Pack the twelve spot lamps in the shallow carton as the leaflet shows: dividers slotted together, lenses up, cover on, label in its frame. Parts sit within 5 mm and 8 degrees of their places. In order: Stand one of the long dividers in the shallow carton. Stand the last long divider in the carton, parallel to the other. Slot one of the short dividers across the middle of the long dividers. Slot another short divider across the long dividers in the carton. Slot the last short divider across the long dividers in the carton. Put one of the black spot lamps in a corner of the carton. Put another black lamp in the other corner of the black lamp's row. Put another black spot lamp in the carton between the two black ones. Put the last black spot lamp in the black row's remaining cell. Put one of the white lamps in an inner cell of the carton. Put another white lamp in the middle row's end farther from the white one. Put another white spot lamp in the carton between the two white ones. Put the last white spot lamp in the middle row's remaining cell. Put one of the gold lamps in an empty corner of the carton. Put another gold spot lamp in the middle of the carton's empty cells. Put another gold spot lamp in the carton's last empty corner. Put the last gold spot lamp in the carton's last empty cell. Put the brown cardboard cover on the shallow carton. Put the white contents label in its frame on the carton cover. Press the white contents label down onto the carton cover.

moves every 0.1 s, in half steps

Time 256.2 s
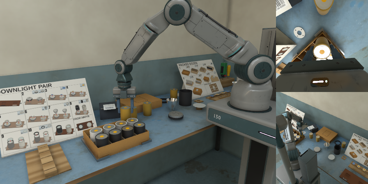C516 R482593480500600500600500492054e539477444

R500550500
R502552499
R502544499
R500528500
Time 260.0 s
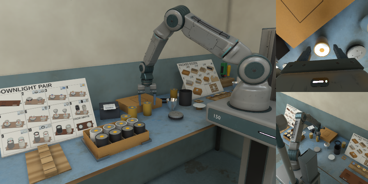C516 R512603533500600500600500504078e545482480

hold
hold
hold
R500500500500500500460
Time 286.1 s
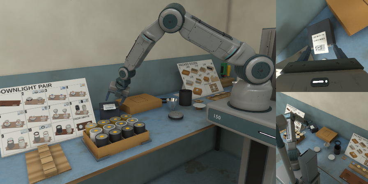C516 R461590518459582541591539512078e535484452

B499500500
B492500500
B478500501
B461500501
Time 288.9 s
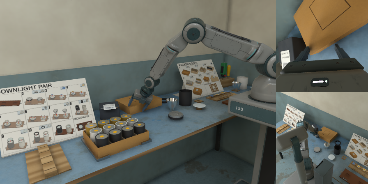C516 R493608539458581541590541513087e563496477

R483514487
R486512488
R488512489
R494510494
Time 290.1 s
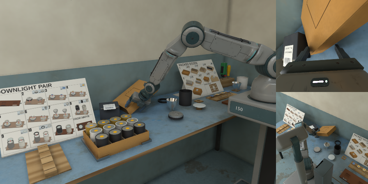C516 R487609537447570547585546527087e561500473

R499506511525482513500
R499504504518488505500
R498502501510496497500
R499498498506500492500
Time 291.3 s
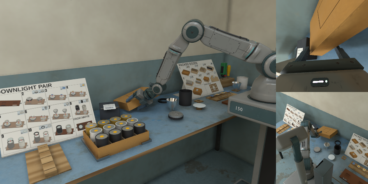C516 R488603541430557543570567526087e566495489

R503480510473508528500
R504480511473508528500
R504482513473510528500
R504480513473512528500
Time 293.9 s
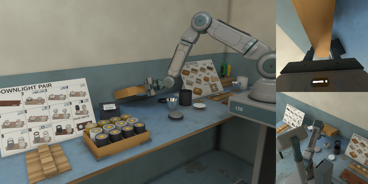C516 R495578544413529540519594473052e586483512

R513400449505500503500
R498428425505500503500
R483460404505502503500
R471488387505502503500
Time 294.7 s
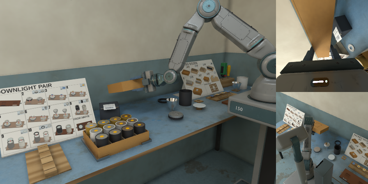C516 R488563507413523543515596479052e581473489

R468510384505502503500
R468514384506502504500
R468518384506500504500
R469520386506500504500
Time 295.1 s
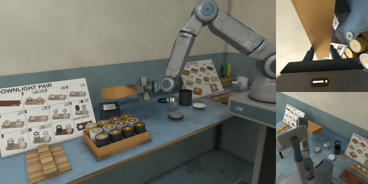C516 R482566484413520544513597482052e573479476

R469522386505500503500
R469524386505500503500
R470528388507500502500e466558435
R470532388506502504500e468564435
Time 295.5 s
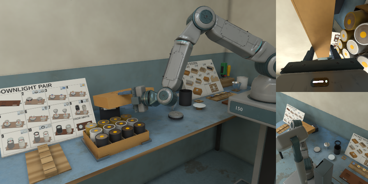C516 R475571461412516545511598485052e566488463

R471534387506502504500e471568432
R471534387506500504500
R471534392505500503500
R474530408503500503500
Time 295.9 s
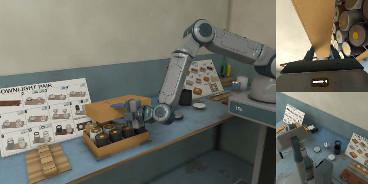C516 R469578439413512547508599489052e561502449

R480524427503500503500
R490514457
R496504482
hold
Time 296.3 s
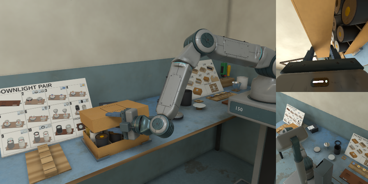C516 R466581429413511547506599490052e560510441

hold
hold
R504520492
R507538489501498502500
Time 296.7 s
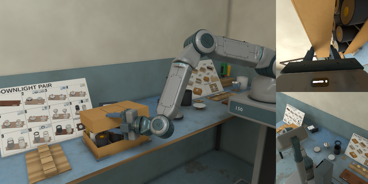C516 R467583428413511547507599490052e560510441

R507548489
R503536497499498503500
R501522508494498502500
R500512513490500501500
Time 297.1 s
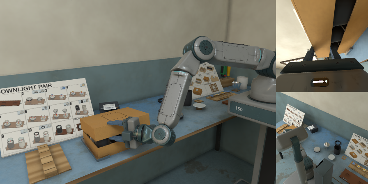C516 R467590428412511546505599487052e559516440

R498504507492500501500
R498504494496500499500
R499510490501500496500
R498516492501500491500
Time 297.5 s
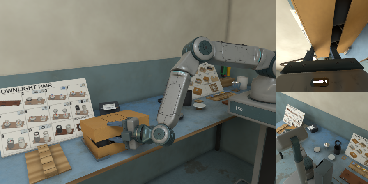C516 R467592428412513545507599485052e559516441

R499518498
R502516499
R502512499
hold
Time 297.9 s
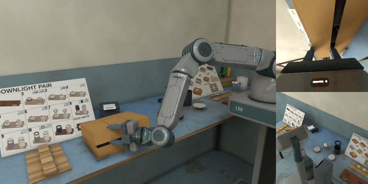C516 R467594428412515545509598485052e558518441

hold
hold
R503500497500502500509
R504500494497502499500
R508500491
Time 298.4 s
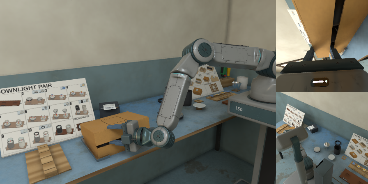C516 R467595427413516546510598485053e558518440

R507500489497500499509
R508500487
R508498487
R506498487
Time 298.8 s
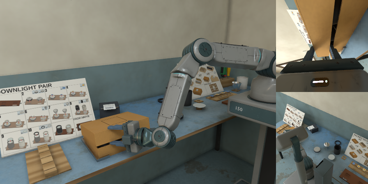C516 R468595426413516546510598484053e558518440

hold
hold
hold
R501504497
R503508497
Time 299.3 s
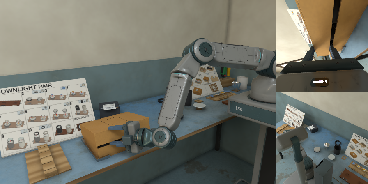C516 R468595425413516546510598484053e559518439

R503512497
R504516494503498501500
R504520494505498503500
R503520495508500504500
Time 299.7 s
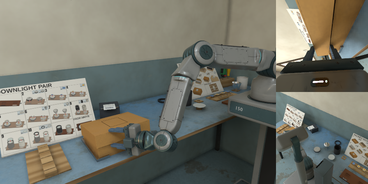C516 R469597424412514545509599486053e559521438

R501508497506500504500
hold
hold
R499510503494500496510
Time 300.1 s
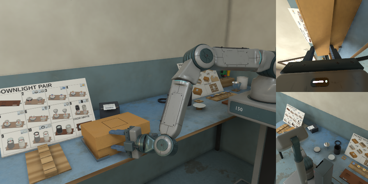C516 R469598424412511546507599489053e559523437

R499518503489500493509
R502518499489500491500
R509512489489500493500
R520498470492500494500
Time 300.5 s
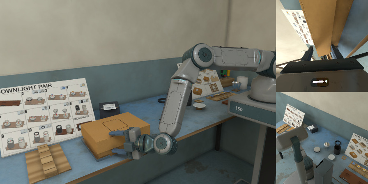C516 R470602424413519545512598482062e558522438

R526486458492500496500
R526460458495500497500
R521438468e509450501
R514432479499500498500
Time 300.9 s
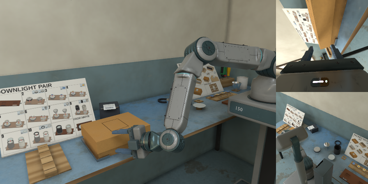C516 R474595416413522544514597478062e560516437

R508448487
R504472492
hold
hold
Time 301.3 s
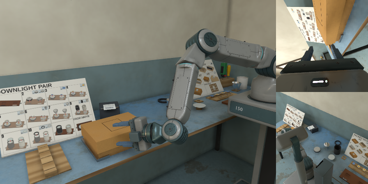C516 R476588414413523544514596478062e561510437

hold
R509498533497508497465
R516496568494514494500
R523494602491518490500
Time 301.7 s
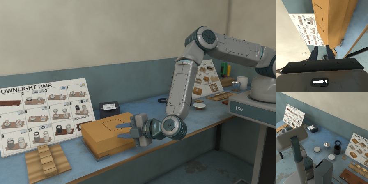C516 R478587423417527548516595474027e561508441

R527498613489520487500
R528496619489522487500
R528496619489524487500
R528498619489524487500
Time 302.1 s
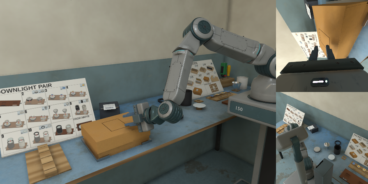C516 R483587446427538557519591464027e561499454

R528498619489524487500e510468577
R530498618489524487500
R530496618489524487500
R530496617489522487500
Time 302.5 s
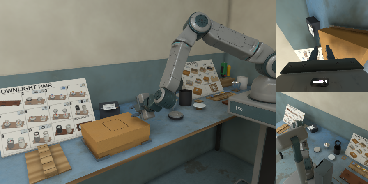C516 R489586470441548565521587454027e564492469

R528496617489522487500
R528498617489524487500
R528498617487524487500e525480570
R525496616489524487500e527484569
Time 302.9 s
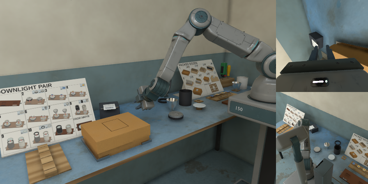C516 R495586493456558568520581444027e569486482

R522498619489522487500
R517500616489522487500
R515500615490522489500
R511498616490524489500
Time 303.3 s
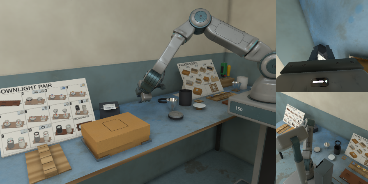C516 R499586517472566570518575436027e574485494

R508500613489522487500
R503502594490518489500e510522549
R502502569493514492500
R499500536
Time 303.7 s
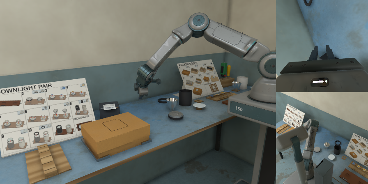C516 R500586535486572568515570430027e576489503

hold
R500500500
hold
hold
B503500500
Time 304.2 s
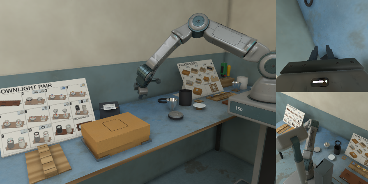C516 R500586535486572568515570430027e576489504

B513500500
B528500500
B544500500
B555500500
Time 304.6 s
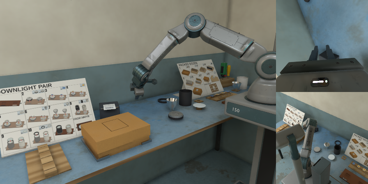C516 R492586530485572568515570430027e568489499

B562500500
B565500499
B564500499
B559500499
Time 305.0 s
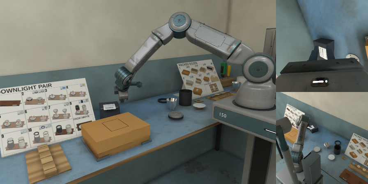C516 R470586516486572568515570430027e547489485

R500500500498500501500 B550500500
B537500500
R503498501 B522500500
hold
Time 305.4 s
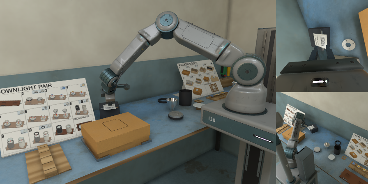C516 R457586507486572568515569429027e534489476

hold
hold
hold
hold
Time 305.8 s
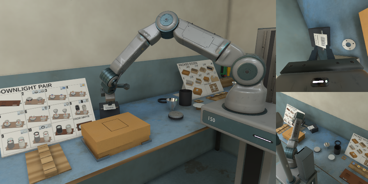C516 R457586508485572568514569429027e534489477

hold
hold
R499530504
R497558509502498499500
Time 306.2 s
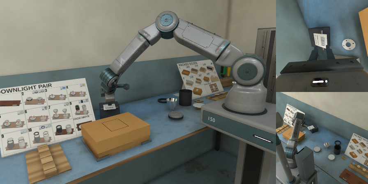C516 R457587508485572568514569429027e533490477

R495568523
R492552532
R493528538
R494510533
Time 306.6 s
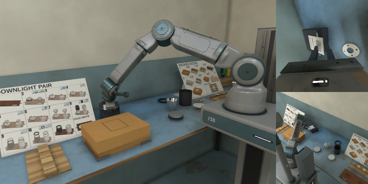C516 R456598513485572568515570430027e530498479

R494490519
R497482505
R500484500
hold
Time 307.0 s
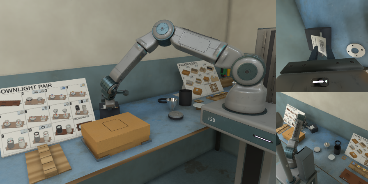C516 R455596516485572568515570430027e531497479

hold
hold
hold
R500500500500500500473
hold
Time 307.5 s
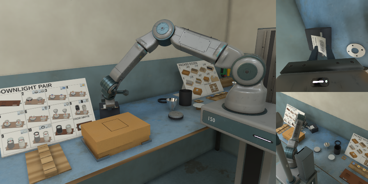C516 R455596516485572568515570430016e531497479

hold
hold
R501498497
R500480506
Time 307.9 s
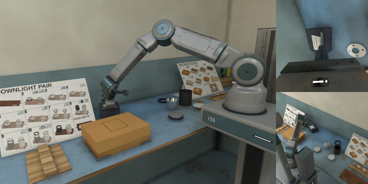C516 R455596516485571568515570430000e531497479

R497458516
R495440525
R494438525
R496432514e526466508
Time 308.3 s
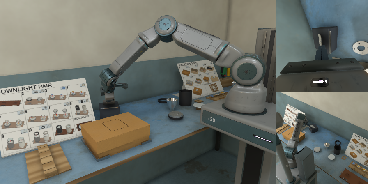C516 R454586520485572568515570430000e534492480

R499426498500498500500
R509444463500492500500
R517470429502488499500
R524492400503484501500
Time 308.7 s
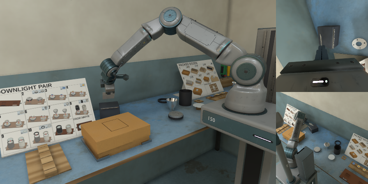C516 R456575514482571568518570431000e538484478

R527498390503484501500
R530502385503482501500e506466460
R528502386503482501500e502472461
R528504386503482501500e500476460
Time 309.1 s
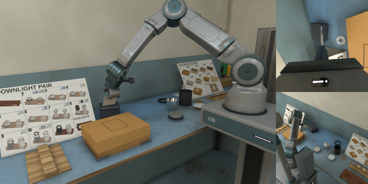C516 R461576491473570566526572435000e540476470

R528502386503484501500e498478454
R529502383504482499500e495484453
R528502386504482499500e495486453
R527504390503484501500e491492454
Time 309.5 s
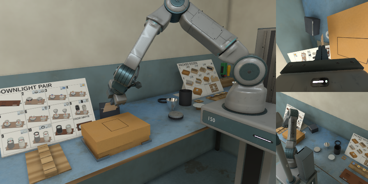C516 R466576468464568564533573441000e539472461

R525512401503486501500e486498458
R520532426502490499500e477516468
R517552455502494499500e468532479
R515556474500498500500
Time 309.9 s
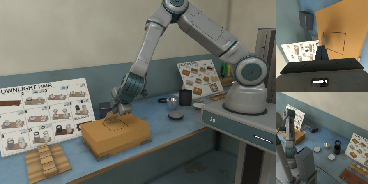C516 R470582452459567562537574444000e535475454

R514544479
R510526486
hold
hold
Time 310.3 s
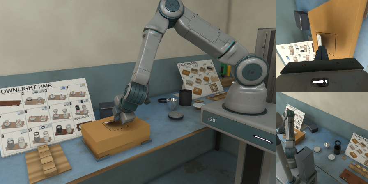C516 R472588449459567562537574444000e531479452

hold
hold
R501506497
R504512494
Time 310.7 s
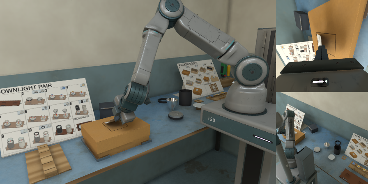C516 R472588449459567562537574444000e531479452

R504518494
R503518495
R501512497
hold
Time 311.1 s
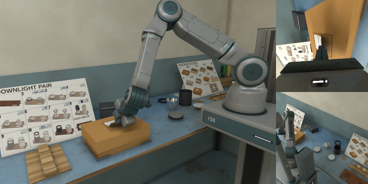C516 R473591448459567562537574444000e530481452

hold
R500500500500500500513
hold
hold
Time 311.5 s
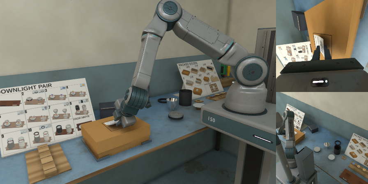C516 R473591448459567562537574444013e530481452

hold
R503500497
R510500486
R517496475
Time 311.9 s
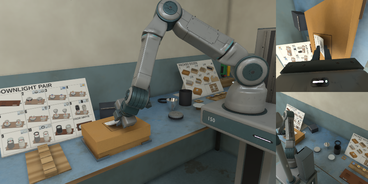C516 R474592447459567562537574444013e529481451

R515480476
R504466492e515480501
R482472521
R462488546
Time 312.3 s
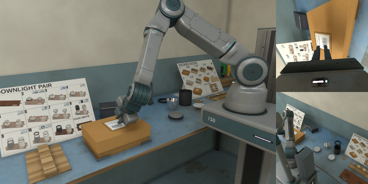C516 R475587445459567562537574444013e532478451

R443500565
R439508571
R447520564e488530533
R462532546
